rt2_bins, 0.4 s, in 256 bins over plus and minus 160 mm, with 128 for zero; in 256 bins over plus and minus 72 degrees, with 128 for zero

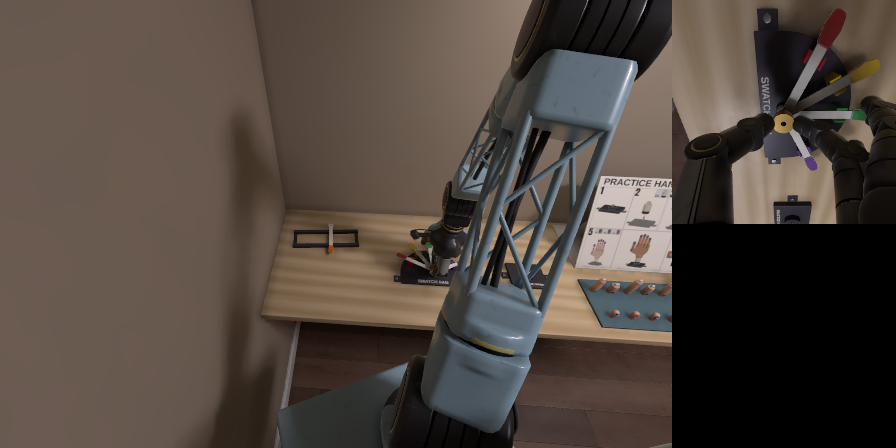R 453 -298 63, 0 0 -100, 90 -44 0, 20, tips 0 -23 175, 30 95 176, 0 20 178, -30 94 176. Camera 15 178 869, 64 -22 -74, -32 -95 0

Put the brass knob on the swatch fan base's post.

0 127 128 128 128 128 39 246 128 128 128 128 128 128 128 128 128 128 128 128
